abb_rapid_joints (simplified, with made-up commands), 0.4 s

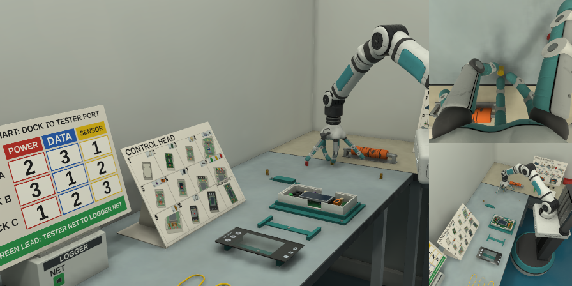R joints 51 57 75 0 48 19, 461 -503 28, -1 0 -100, 34 -94 0, 21, tips 0 -18 147, 111 -36 131, 11 16 146, -11 15 147, -113 -37 129. Torso joints 700. Base. Camera 243 1524 616, 33 -91 -25, -94 -34 -3
MoveAbsJ [51.4,57.3,75.2,-0.3,47.7,18.8], v10, fine, tool0;
g_MoveTo 21.3;
Set_thumb [0.0,-18.2,146.6];
Set_index [111.1,-36.4,130.7];
Set_middle [11.3,15.7,146.4];
Set_ring [-10.7,15.0,146.7];
Set_little [-112.9,-37.0,128.9];
Set_torso [699.5];
Set_base [0.0,0.0,0.0];

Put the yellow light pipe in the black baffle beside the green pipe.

MoveAbsJ [51.4,57.7,75.0,-0.3,47.2,18.9], v20, fine, tool0;
g_MoveTo 0.0;
Set_thumb [0.0,-10.0,146.7];
Set_index [112.6,-36.9,129.2];
Set_middle [6.6,9.3,146.6];
Set_ring [-6.2,7.9,146.9];
Set_little [-112.0,-36.2,129.6];
